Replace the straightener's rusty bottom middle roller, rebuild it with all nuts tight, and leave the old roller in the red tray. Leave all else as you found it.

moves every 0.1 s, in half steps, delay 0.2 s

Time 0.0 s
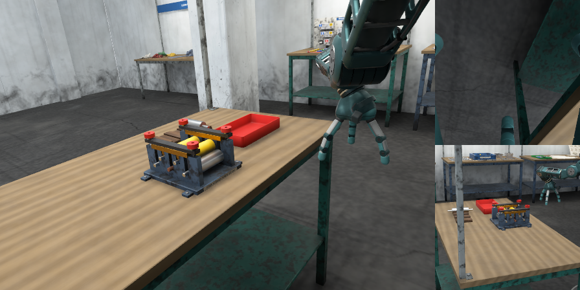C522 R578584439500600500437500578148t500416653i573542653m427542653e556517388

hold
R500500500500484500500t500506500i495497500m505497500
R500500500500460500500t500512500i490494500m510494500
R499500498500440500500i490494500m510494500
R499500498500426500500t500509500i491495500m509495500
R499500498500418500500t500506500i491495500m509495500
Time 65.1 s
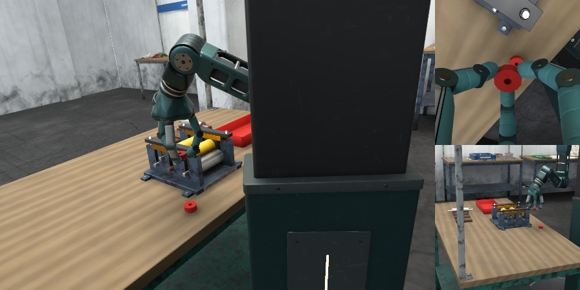C522 R465572417501600501580500440026t500479652i519511651m482511652e542535405

R467566421498488501500
R471570423498490501500
R477570436498490501500
R487562463
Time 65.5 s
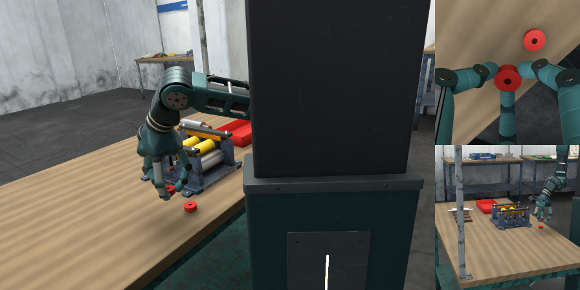C522 R459584402501600500585500447026t500479652i519511651m482511652e538536405

R496548486
R499524498
hold
hold
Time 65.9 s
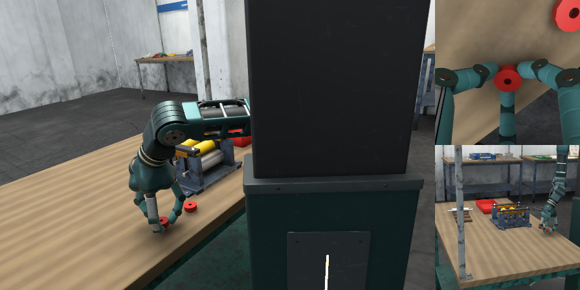C522 R456597393501600500587500450026t500479652i519511651m482511652e534536404

R500500500500498500500
hold
hold
Rt500506498i492495497m509495496
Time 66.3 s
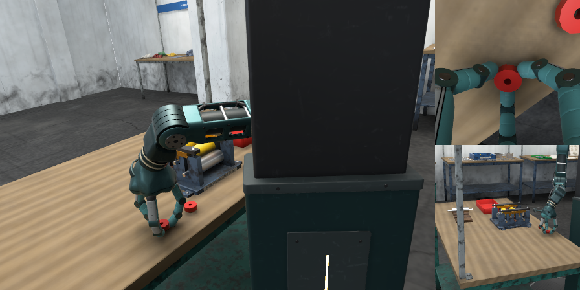C522 R456598393500600500587500451026t500479652i519511651m482511652e534536404

Rt500501499i498499499m502499499
Rt500499500i501500500m499500500
Rt500499500i501501500m499501500
R500498500t500498500i502501500m498501500
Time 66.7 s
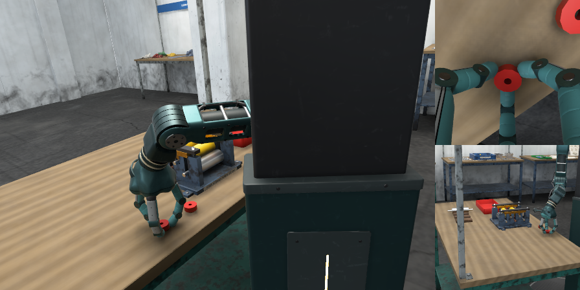C522 R456598393500600500587500451027t500478652i519511652m481511652e534536404

R500494500t500498500i502501500m498501500
R500478500t500493500i506503500m494504500
R501460504500502500500t500492500i506503500m493504500
R501444526500510500500
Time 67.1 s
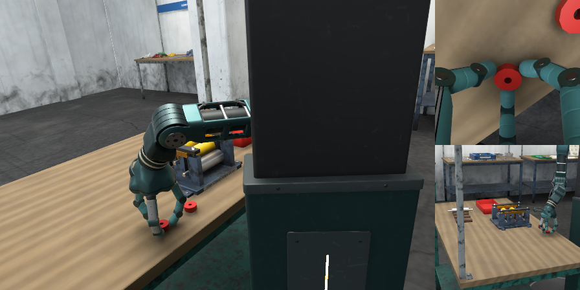C522 R456596393500600500587500451034t500475652i522513652m478513652e534536404

R500440550500520500500
R502442571500526500500i502501501
R502446583502530499500
R501448588502532499500
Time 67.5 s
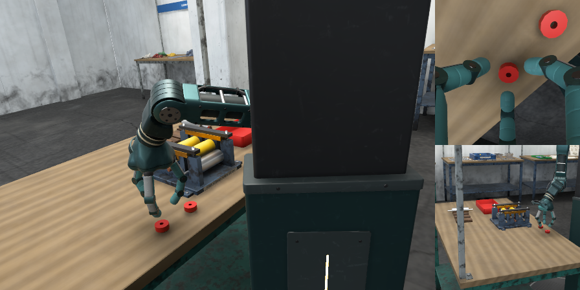C522 R456586400500600499582500443046t500468652i527515652m473516652e535536405

R499448589502534499500
R501448588500534500500t500499501
R501450588502534499500
R501454591502534499500
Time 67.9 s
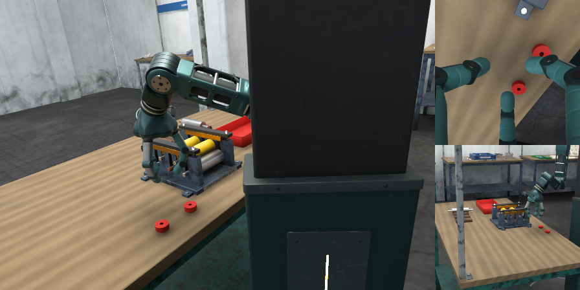C522 R456575418500600499567500425047t500468652i528516653m472516652e532536405

R502460593502534499500
R502478597502532499500
R501496595502528499500
R502508578503520501500
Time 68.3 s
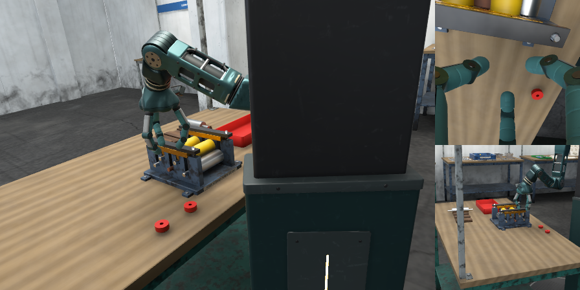C522 R457566437500600499547499412048t500467653i528516653m472516652e525535407

R502512557503514501500
R502508528
R501502509
hold
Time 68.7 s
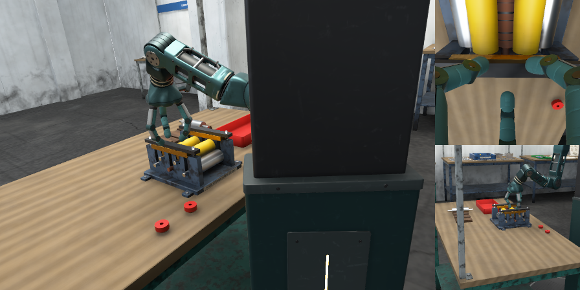C522 R457567452500600500534500406048t500467653i528516653m472516652e520534411

R500500500500500500500
hold
R500502500
R499510498
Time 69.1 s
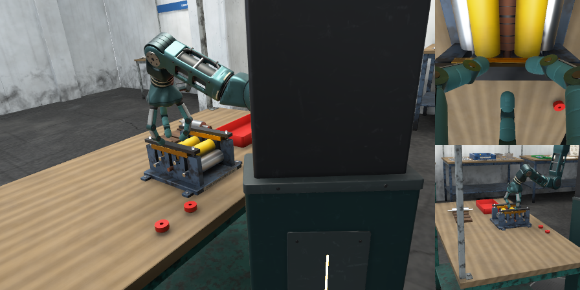C522 R457567452500600500534500406048t500467653i528516653m472516652e520534412

R499520498
R499522498
R499518498
R500512500
